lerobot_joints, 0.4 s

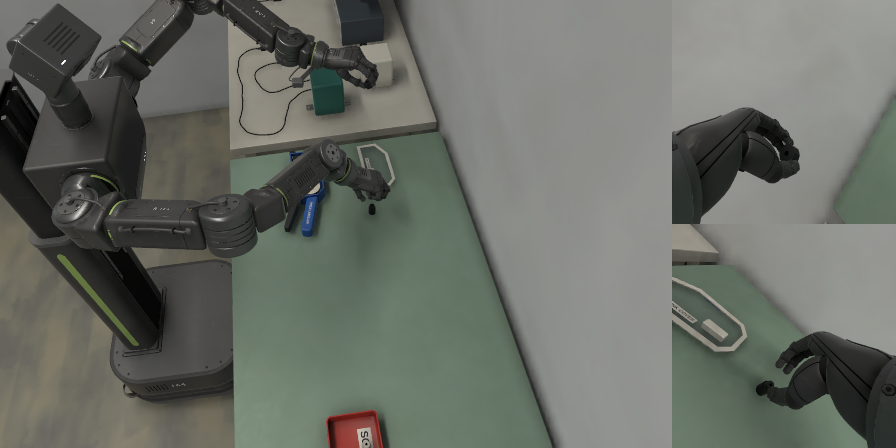R joints 99 23 -112 80 -119 55 -108, 661 -79 58, 7 -1 -100, 100 1 7, 26, tips 13 20 104, 20 58 105, 5 59 105, -9 34 55, -18 33 50. L joints 121 37 -122 96 27 -30 84, 686 113 251, 63 -10 -77, -69 38 -62, 17, tips 13 -24 104, 20 -54 105, 5 -53 105, -9 -36 47, -18 -35 43. Torso joints 607. Base. Camera 538 -912 1080, 2 60 -80, 99 -12 -6
{"right_j1.pos": 99.5, "right_j2.pos": 22.7, "right_j3.pos": -111.8, "right_j4.pos": 80.4, "right_j5.pos": -118.9, "right_j6.pos": 54.6, "right_j7.pos": -107.8, "right_grip.pos": 32, "right_thumb_x.pos": 12.6, "right_thumb_y.pos": 20.0, "right_thumb_z.pos": 104.3, "right_index_x.pos": 20.3, "right_index_y.pos": 58.4, "right_index_z.pos": 105.2, "right_middle_x.pos": 4.9, "right_middle_y.pos": 58.9, "right_middle_z.pos": 105.0, "right_ring_x.pos": -8.6, "right_ring_y.pos": 33.9, "right_ring_z.pos": 55.1, "right_little_x.pos": -18.1, "right_little_y.pos": 32.8, "right_little_z.pos": 49.8, "left_j1.pos": 121.1, "left_j2.pos": 37.1, "left_j3.pos": -122.4, "left_j4.pos": 95.9, "left_j5.pos": 27.3, "left_j6.pos": -29.5, "left_j7.pos": 83.6, "left_grip.pos": 21, "left_thumb_x.pos": 13.0, "left_thumb_y.pos": -23.6, "left_thumb_z.pos": 104.3, "left_index_x.pos": 20.2, "left_index_y.pos": -53.7, "left_index_z.pos": 104.9, "left_middle_x.pos": 5.3, "left_middle_y.pos": -53.0, "left_middle_z.pos": 105.2, "left_ring_x.pos": -8.9, "left_ring_y.pos": -36.0, "left_ring_z.pos": 47.2, "left_little_x.pos": -18.3, "left_little_y.pos": -34.7, "left_little_z.pos": 42.8, "t1.pos": 607.5, "forward.pos": 0.0, "left.pos": 0.0, "turn_left.pos": 0.0}

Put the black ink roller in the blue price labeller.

{"right_j1.pos": 96.8, "right_j2.pos": 22.6, "right_j3.pos": -112.6, "right_j4.pos": 79.2, "right_j5.pos": -121.0, "right_j6.pos": 52.4, "right_j7.pos": -106.8, "right_grip.pos": 33, "right_thumb_x.pos": 12.7, "right_thumb_y.pos": 20.1, "right_thumb_z.pos": 104.3, "right_index_x.pos": 20.2, "right_index_y.pos": 58.4, "right_index_z.pos": 105.2, "right_middle_x.pos": 4.9, "right_middle_y.pos": 58.8, "right_middle_z.pos": 105.0, "right_ring_x.pos": -8.6, "right_ring_y.pos": 33.8, "right_ring_z.pos": 54.8, "right_little_x.pos": -17.9, "right_little_y.pos": 32.9, "right_little_z.pos": 49.9, "left_j1.pos": 121.1, "left_j2.pos": 37.2, "left_j3.pos": -122.4, "left_j4.pos": 95.9, "left_j5.pos": 27.3, "left_j6.pos": -29.5, "left_j7.pos": 83.6, "left_grip.pos": 3, "left_thumb_x.pos": 14.0, "left_thumb_y.pos": -37.5, "left_thumb_z.pos": 100.3, "left_index_x.pos": 18.9, "left_index_y.pos": -46.7, "left_index_z.pos": 102.9, "left_middle_x.pos": 5.1, "left_middle_y.pos": -46.4, "left_middle_z.pos": 102.4, "left_ring_x.pos": -9.1, "left_ring_y.pos": -36.2, "left_ring_z.pos": 47.1, "left_little_x.pos": -18.0, "left_little_y.pos": -34.7, "left_little_z.pos": 42.8, "t1.pos": 607.5, "forward.pos": -0.1, "left.pos": 0.0, "turn_left.pos": 0.0}
